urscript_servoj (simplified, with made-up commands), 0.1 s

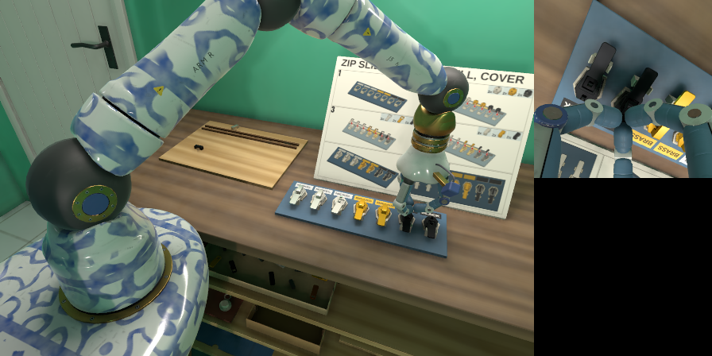R joints 28 51 -30 80 27 55 -153, 443 -401 39, 0 -2 -100, 0 100 -2, 6, tips 0 -10 132, 10 5 133, -10 6 133. Torso joints 516. Base. Camera -166 -344 496, 76 33 -57, 39 -92 -2
servoj([0.4836, 0.8896, -0.5186, 1.3953, 0.4707, 0.9672, -2.6758])
rq_move(245)
set_thumb([0.000, -0.010, 0.132])
set_index([0.010, 0.005, 0.133])
set_middle([-0.010, 0.006, 0.133])
set_torso([0.516])
set_base([0.000, 0.000, 0.0000])

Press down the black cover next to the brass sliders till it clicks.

servoj([0.5031, 0.8999, -0.5068, 1.3769, 0.4789, 0.9845, -2.6854])
rq_move(255)
set_thumb([0.000, -0.006, 0.132])
set_index([0.006, 0.003, 0.133])
set_middle([-0.006, 0.003, 0.133])
